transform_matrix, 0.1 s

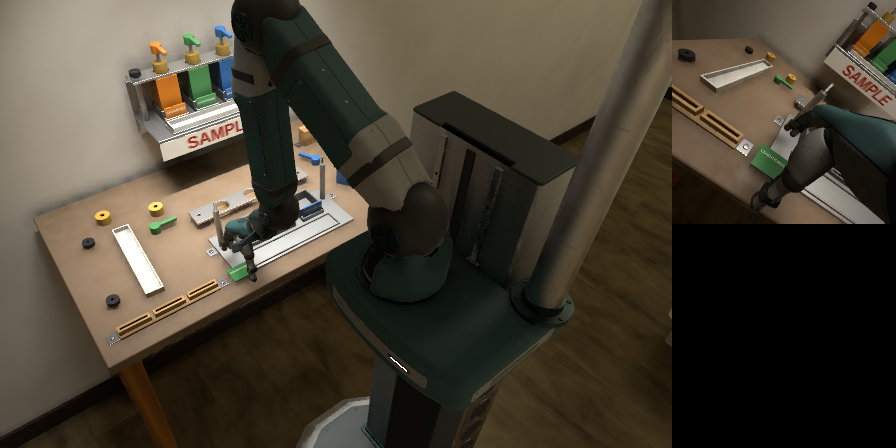R 155 -383 884, 14 0 -99, 0 -100 0, 96, tips 16 -12 123, 21 105 124, 4 105 125. Base. Camera 480 366 1720, -46 -58 -67, -79 61 2
matrix: 0.989 -0.004 0.145 0.155 -0.004 -1.000 0.001 -0.383 0.145 -0.001 -0.989 0.884; gripper: 0.096; thumb: 0.016 -0.012 0.123; index: 0.021 0.105 0.124; middle: 0.004 0.105 0.125
base: 0.000 0.000 0.000

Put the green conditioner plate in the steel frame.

thumb: 0.016 -0.008 0.124; index: 0.021 0.103 0.125; middle: 0.004 0.102 0.125
